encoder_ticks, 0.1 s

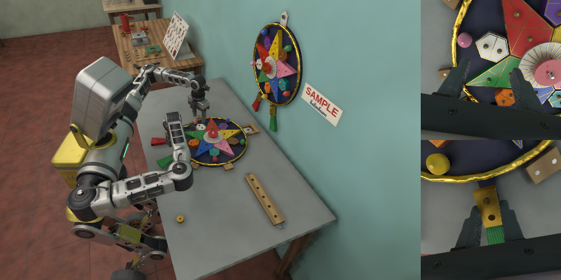R joints 90 -16 -87 89 -90 93 66, 275 163 51, 0 0 -100, 63 -78 0, 25. L joints 122 79 -113 112 98 -95 78, 370 378 98, 0 0 -100, 72 -70 0, 57. Torso joints 292. Base. Camera 433 -613 900, 0 71 -70, 100 0 0
3073,1863,1053,3059,1024,3102,2801,25,3431,2950,760,3318,3165,962,2930,57,292,0,0,2048

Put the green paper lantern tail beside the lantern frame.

3067,1867,1052,3058,1023,3097,2797,23,3431,2950,760,3318,3165,962,2930,57,292,0,0,2048
